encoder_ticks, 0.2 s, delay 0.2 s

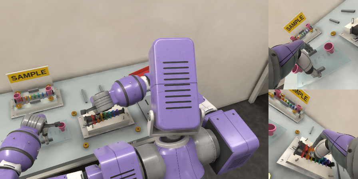R joints 129 -3 -93 95 55 -94 100, 500 151 75, 3 -1 -100, 100 -4 3, 4, tips 16 33 124, 16 59 126, 7 45 62, -10 43 56. L joints 79 89 -48 115 68 -53 33, 498 390 43, 0 0 -100, -100 0 0, 82, tips 15 2 124, 23 -96 125, 7 -96 125, -10 -43 56. Torso joints 280. Camera -231 289 953, 65 -29 -70, -37 -93 4
3515,2012,989,3129,2675,976,3187,4,16,33,124,16,59,126,7,45,62,-10,43,56,2943,3066,1497,3361,2822,1448,2425,82,15,2,124,23,-96,125,7,-96,125,-10,-43,56,280

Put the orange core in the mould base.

3501,2011,978,3129,2661,983,3193,0,17,44,120,18,47,122,7,45,62,-10,43,56,2944,3066,1497,3361,2823,1447,2424,67,16,-23,124,22,-82,126,7,-84,125,-10,-43,56,280
